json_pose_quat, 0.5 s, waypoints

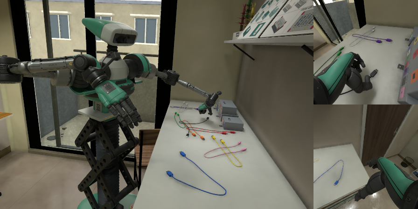R 416 -336 321, 15 44 -88, 94 -34 -1, 96, tips 15 -12 123, 21 106 124, 4 106 125, -13 107 122, -28 104 102. L 373 660 45, 13 45 -88, 96 -28 0, 16, tips 18 -25 107, 17 -69 108, 6 -44 75, -10 -40 66, -21 -39 60. Base. Camera 851 -860 568, -50 81 -29, 84 54 5
{"right": {"position": [0.416, -0.336, 0.321], "rotation": [0.141, -0.794, -0.558, -0.196], "gripper": 0.096, "thumb": [0.015, -0.012, 0.123], "index": [0.021, 0.106, 0.124], "middle": [0.004, 0.106, 0.125], "ring": [-0.013, 0.107, 0.122], "little": [-0.028, 0.104, 0.102]}, "left": {"position": [0.373, 0.660, 0.045], "rotation": [0.144, -0.775, -0.584, -0.193], "gripper": 0.016, "thumb": [0.018, -0.025, 0.107], "index": [0.017, -0.069, 0.108], "middle": [0.006, -0.044, 0.075], "ring": [-0.010, -0.040, 0.066], "little": [-0.021, -0.039, 0.060]}, "base": [0.000, 0.000, 0.000]}

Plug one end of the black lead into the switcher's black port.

{"left": {"position": [0.378, 0.686, -0.007], "rotation": [0.153, -0.749, -0.617, -0.184], "thumb": [0.018, -0.026, 0.107], "middle": [0.006, -0.043, 0.075]}}
